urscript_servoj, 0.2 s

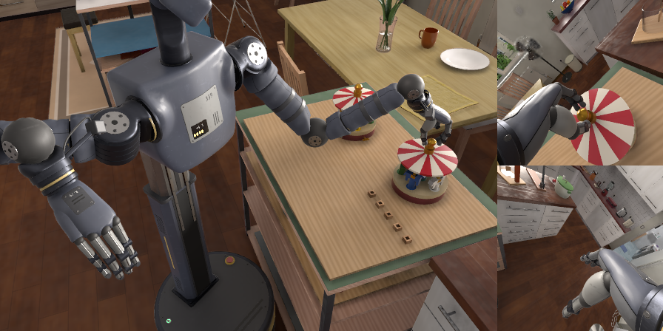R joints 68 124 -36 132 112 -71 20, 304 -408 1329, 0 0 -100, 100 0 0, 96, tips 15 -12 123, 21 106 124, 4 106 125, -13 107 122, -28 104 102. L joints 33 18 28 91 -8 -91 10, 552 541 1073, 0 0 -100, -70 -71 0, 28, tips 16 -25 124, 24 -68 126, 7 -68 125, -10 -42 57, -23 -41 52. Torso joints 847. Base. Camera 796 -569 1903, -51 54 -67, 76 65 -5
servoj([1.1782, 2.1594, -0.6244, 2.3104, 1.9484, -1.2376, 0.3462]) # right
rq_move(0) # right
set_thumb([0.015, -0.012, 0.123]) # right
set_index([0.021, 0.106, 0.124]) # right
set_middle([0.004, 0.106, 0.125]) # right
set_ring([-0.013, 0.107, 0.122]) # right
set_little([-0.028, 0.104, 0.102]) # right
servoj([0.5675, 0.3165, 0.4805, 1.5872, -0.1425, -1.5925, 0.1668]) # left
rq_move(181) # left
set_thumb([0.016, -0.025, 0.124]) # left
set_index([0.024, -0.068, 0.126]) # left
set_middle([0.007, -0.068, 0.125]) # left
set_ring([-0.010, -0.042, 0.057]) # left
set_little([-0.023, -0.041, 0.052]) # left
set_torso([0.847])
set_base([0.000, 0.000, 0.0000])

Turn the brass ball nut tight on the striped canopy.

servoj([1.1773, 2.1584, -0.6229, 2.3109, 1.9482, -1.2376, 0.3481]) # right
servoj([0.6602, 0.2406, 0.4248, 1.4940, -0.5198, -1.6673, 0.5788]) # left
rq_move(182) # left
set_thumb([0.017, -0.025, 0.124]) # left
set_middle([0.007, -0.067, 0.125]) # left
set_ring([-0.010, -0.042, 0.058]) # left
set_little([-0.022, -0.041, 0.052]) # left
set_base([0.000, 0.000, -0.0002])
